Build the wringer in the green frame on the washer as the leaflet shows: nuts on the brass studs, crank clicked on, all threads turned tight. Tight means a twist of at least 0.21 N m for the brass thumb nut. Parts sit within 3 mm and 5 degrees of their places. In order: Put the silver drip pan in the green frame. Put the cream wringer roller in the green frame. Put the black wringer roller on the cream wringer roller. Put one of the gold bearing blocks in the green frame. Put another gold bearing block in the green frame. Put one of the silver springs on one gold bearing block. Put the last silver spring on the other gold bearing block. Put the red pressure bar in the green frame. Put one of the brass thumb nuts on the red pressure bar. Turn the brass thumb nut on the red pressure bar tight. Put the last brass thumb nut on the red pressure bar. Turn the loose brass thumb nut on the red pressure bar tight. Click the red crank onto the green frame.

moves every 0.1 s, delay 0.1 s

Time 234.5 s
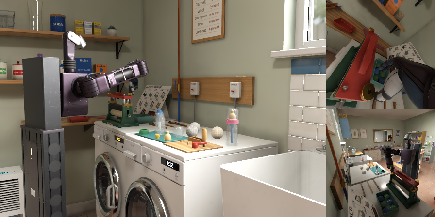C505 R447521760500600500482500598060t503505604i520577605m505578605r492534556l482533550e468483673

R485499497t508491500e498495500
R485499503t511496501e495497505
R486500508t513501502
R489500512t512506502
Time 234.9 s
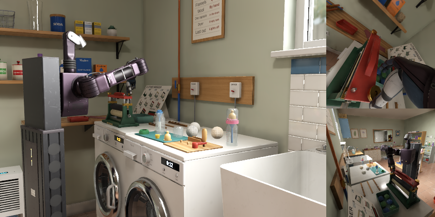C505 R443521758500600500482500598075t506490602i520577605m505578605r492534556l482533550e468481672

R494500515t509510502
R501501514t502512501
R507501510t498511501
R510500505t495508501
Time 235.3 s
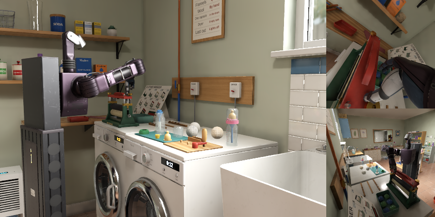C505 R441521764500600499482501598067t521498604i520577605m505578605r492534556l482533550e464482676

R511499500t493505500
R511500496t491502500
R510500492t490498500
R506501488t491494500
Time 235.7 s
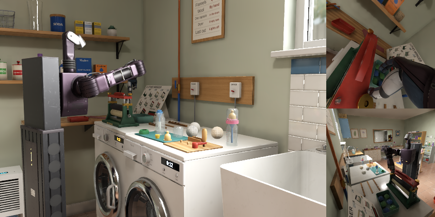C505 R446521764500600500482500598055t517510604i520577605m505578605r492534556l482533550e465483677

R502501486t493490499
R498501487t496487499
Rt501485499
Rt504486499
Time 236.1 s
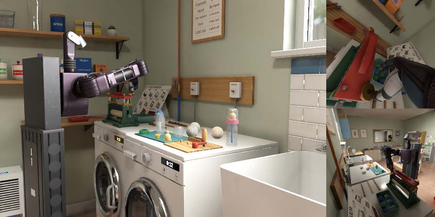C505 R447522760500600500482500598058t506506604i520577605m505578605r492534556l482533550e468483673

R497499499t506490500
Rt508494500
Rt509497500
R496499499t508501501
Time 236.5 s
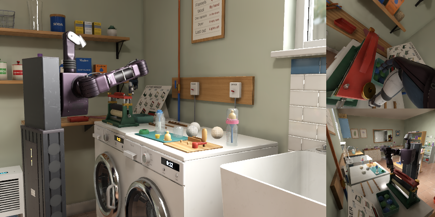C505 R447522759500600500482500598071t509494603i520577605m505578605r492534556l482533550e468483672

R493499497t507503501
R489499496t507505501
R486500498t506507501
R485500502t507508501
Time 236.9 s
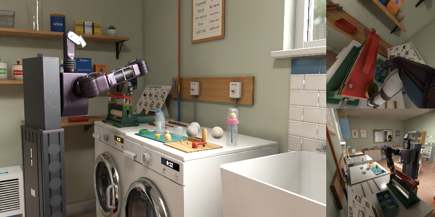C505 R446522758500600500482500598071t511494603i520577605m505578605r492534556l482533550e469483672

R485499507t506509501
R488500511t504510501
R494500513t500510501
R501500512t497508501
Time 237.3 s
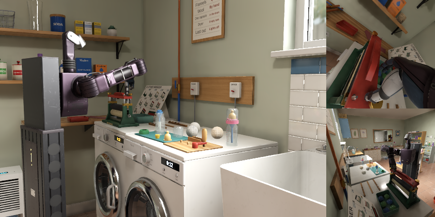C505 R441522761500600500482500598064t519501604i520577605m505578605r492534556l482533550e466482674

R505500509t496505500
R508500507t495502500
R509500503t495497500e499500502
R510500499t495495500
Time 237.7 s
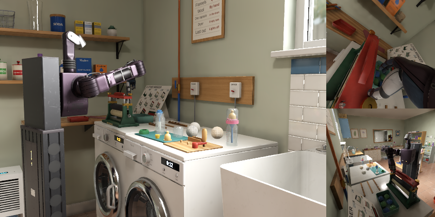C505 R443522764500600500482500598057t516507605i520577605m505578605r492534556l482533550e465484677

R509499494t496494499
R507500490t496492499
R503500486t496490499
R499500485t498487499
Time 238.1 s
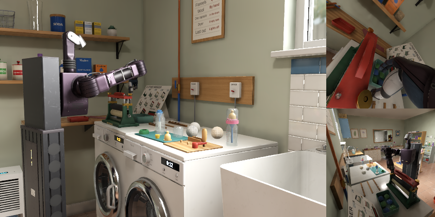C505 R447522763500600500482500598055t510510605i520577605m505578605r492534556l482533550e466483675

R493499487t502485499
R488499490t506487499
R485499495t509491499
R484500501t510497500
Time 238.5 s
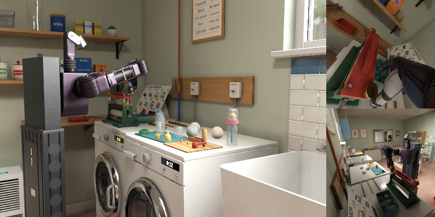C505 R446522758500600500482500598070t505495603i520577605m505578605r492534556l482533550e469482672

R486500506t510501501
R489499510t508505501
R493499513t505508501
R498500514t501510501
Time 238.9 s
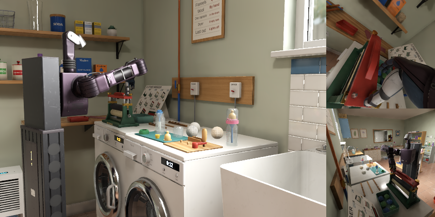C505 R441522760500600500482500598073t518492603i520577605m505578605r492534556l482533550e467482674

R504500511t497509501
R509500508t495508501
R511500503t493506501
R513501499t491503500
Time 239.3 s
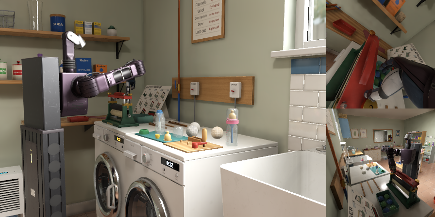C505 R443522764500600500482500598062t522503604i520577605m505578605r492534556l482533550e464483677

R511501494t490500500
R508501491t490496499e507499491
R504501491t490492499e505497492
R501500494t494489499
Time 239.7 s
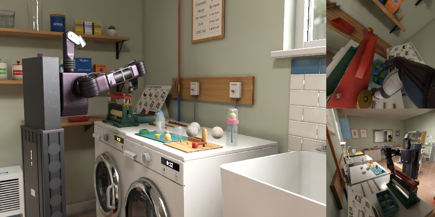C505 R447522763500600500482500598054t511511604i520577605m505578605r492534556l482533550e466484676

Rt498488499
Rt501489500
Rt503490500
R498499499t505493500
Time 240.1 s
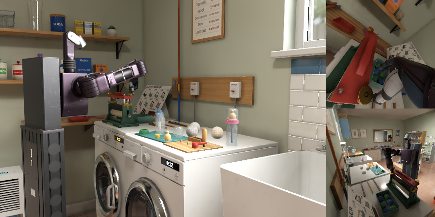C505 R448522762500600500482500598064t506501604i520577605m505578605r492534556l482533550e467483674

R498499498t507496500
R498499496t507499500
R497499495t508501500
R496499494t508502501
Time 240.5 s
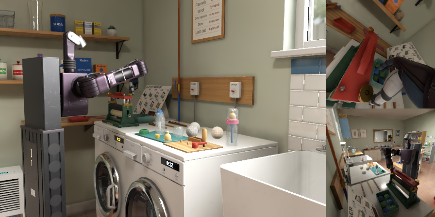C505 R448522761500600500482500598068t508497604i520577605m505578605r492534556l482533550e467483674

R494499494t508502501
R493499494t509502501
R491500496t510502501
R490500497t511503501
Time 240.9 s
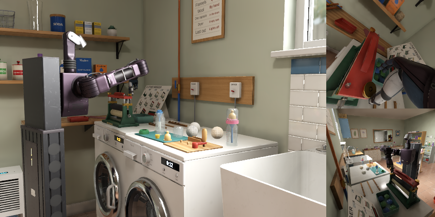C505 R447522759500600500481500598067t509497604i520577605m505578605r492534556l482533550e468483672

R490500499t511505501
R490499500t510507501
R490499502t508509501
R490500503t504511501
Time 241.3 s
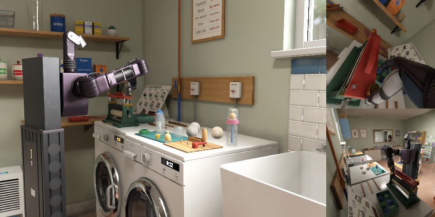C505 R444522758500600500481500598070t517495604i520577605m505578605r492534556l482533550e468482671

R492500504t501511501
R494500504t498511501
R496500505t496508500
R496500506t494504500
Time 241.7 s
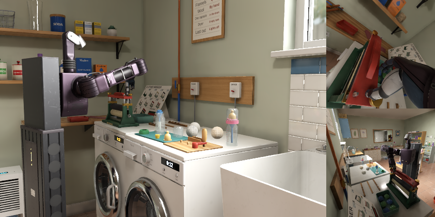C505 R442522759500600500482500598060t521505605i520577605m505578605r492534556l482533550e467482673

R496500506t493502500
R498500506t492500500
R500500506t492499500
R501500506t493497500
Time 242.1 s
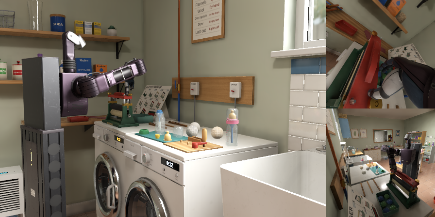C505 R441522762500600500482500598058t516507605i520577605m505578605r492534556l482533550e466482675

R502500505t493496500
R503500504t493496499
R505500504t493496499
R506500503t493495499
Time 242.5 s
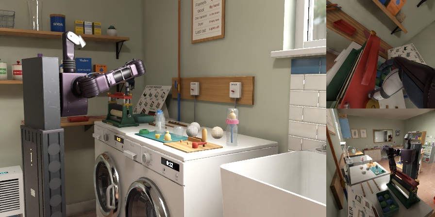C505 R441522764500600500482500598060t514505605i520577605m505578605r492534556l482533550e465483677

R506500502t494494499
R506500500t495493499
R506500498
R506500497t497493499
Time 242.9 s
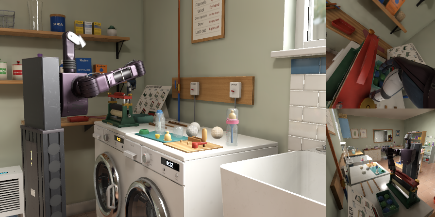C505 R444522765500600500482500598061t511504605i520577605m505578605r492534556l482533550e464484678

R506500495t498492499
R505500494
R504500493t500491498
R502499493t502491498
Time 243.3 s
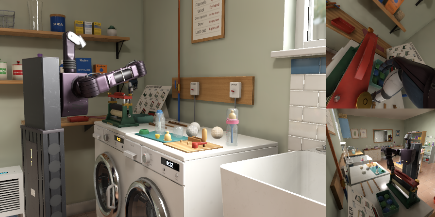C505 R446522764500600500482500598062t508503605i520577605m505578605r492534556l482533550e466484676

R501499493t504492499
R499499492t505493499
R498499492t506495500
R497499492t507496500e503495494
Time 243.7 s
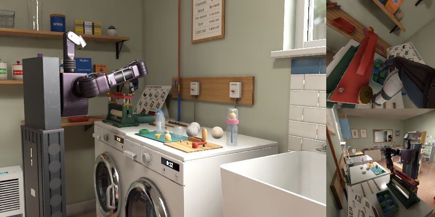C505 R448522762500600500482500598066t507499603i520577605m505578605r492534556l482533550e467484674

R495500493t508498500
R493500494t509500500
R492499495t509502500
R491499497t509503500
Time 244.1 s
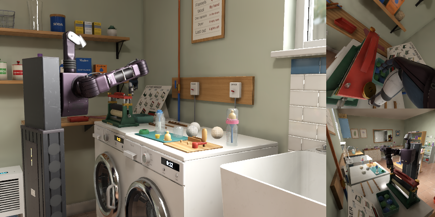C505 R447522759500600500481500598068t509497603i520577605m505578605r492534556l482533550e468483672

R490499497t510504500
R488499499
R487499500t512504501
R486499502t513504501
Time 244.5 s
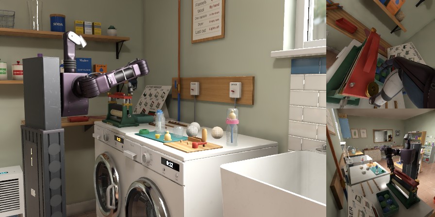C505 R446522758500600500481500598067t508498603i520577605m505578605r492534556l482533550e469482671

R487499504t515505501
R497499501500500500500
R498499499t518508501
Rt517508501
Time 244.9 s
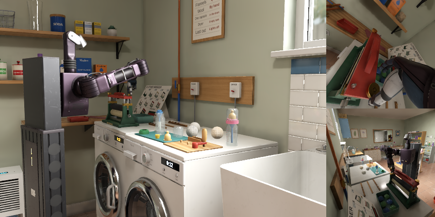C505 R446522757500600500481500598068t510496604i520577605m505578605r492534556l482533550e468482672

Rt514508500
hold
Rt505509500
R498499501t495505501i500496500m500495500
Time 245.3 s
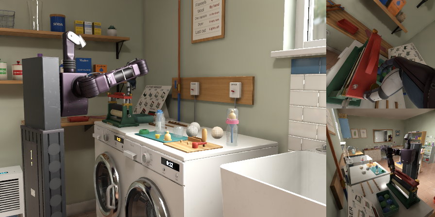C505 R444522757500600500481500598065t525500604i520577605m505578605r492534556l482533550e469482671

R500493498t489501501i500495500
R500487495t488500501m500495500
R502488487i500495500m500495500
R504496480500500500500t492503500i500499500m500499500
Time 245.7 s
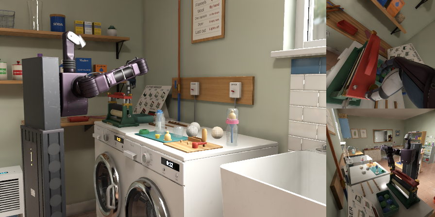C505 R444519756500600500481500598059t517501605i520573605m505573605r492534556l482533550e469481671

R503505482t498508500i500498500m500498500r500500499
R501511491t499503500i500498500m500498500r500499500
R499510498t499505500
R498505501
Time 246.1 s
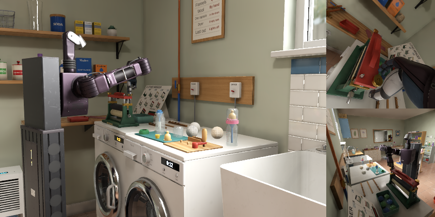C505 R446522751500600500481500598051t513506605i520570605m505570605r492534555l482533550e472481665

Rt500509500i500496500m500496500r500500499l501500499
Rt500501500i500499500m500499500r500501500l501499500
Rt500507500i500496500m500496500r500501499
Rt500504500i500495500m500495500r500500501
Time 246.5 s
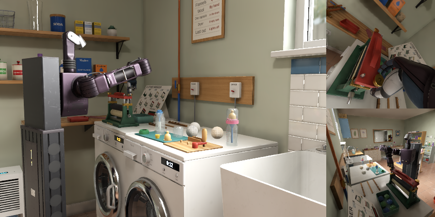C505 R446522751500600500481500598043t513511605i520567605m505567605r492534555l482533549e473482665

R499499502t500504500
Rt500504500i500495500m500495500
R499499502500501500500t500504500i500495500m500495500
Rt500504500i500495500m500495500
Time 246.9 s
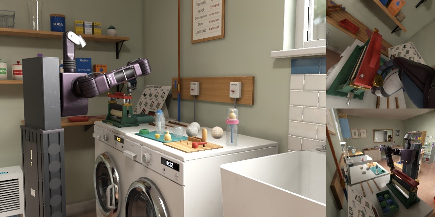C505 R446522751500600500481500598033t513516605i520562605m505562605r492533556l483532550e472482665

Rt500505500i500495500m500495500
Rt500499500i500494500m500495500
Rt500499500i500494500m500495500
Ri500494500m500495500
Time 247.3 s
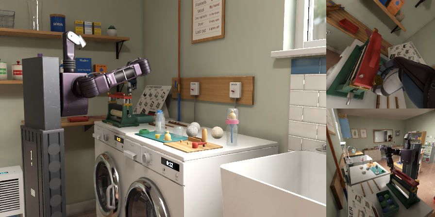C505 R446522751500600500482500598025t513517605i520555606m505556605r492533556l483532550e472482666

Rt500508499i499497499m500498499
R499500499t501521495i499493497m500494497r500500498l500501499
Rt503531489i498488495m500489494l500500498
Rt503533487i498485494m499487494r500500497
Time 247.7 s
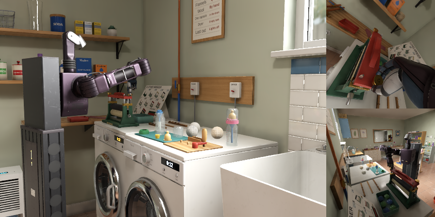C505 R446522751500600500482500598022t513519605i520554605m505554605r492533555l482533549e472482666

Rt503532487i497483494m499485493l500500498
Rt502532487i497483493m499484493r500500498l501500498
Rt502534485i497482493m500483492r500500498
Rr500500498l500500498
Rr500500498l500500498
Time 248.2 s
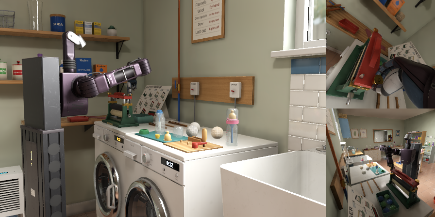C505 R446522751500600500482500598020t514521605i521553605m506554605r492533552l483533546e472482665

Rr500500498
hold
R498499500500505500500r499501498l500501499
R498499500500510500500
R498499500501514500500e495487498
